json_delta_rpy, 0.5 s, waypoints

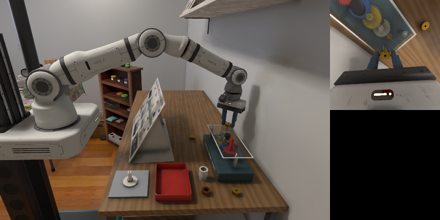R 781 79 921, 0 1 -100, -75 66 1, 33. Base. Camera 459 -706 1324, 4 92 -39, 100 -4 1

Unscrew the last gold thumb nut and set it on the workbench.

{"arm": {"position": {"x": 0.1, "y": -0.6, "z": -0.8}, "rotation": {"roll": 0.0, "pitch": 0.0, "yaw": -2.2}, "grip": 0.00}}
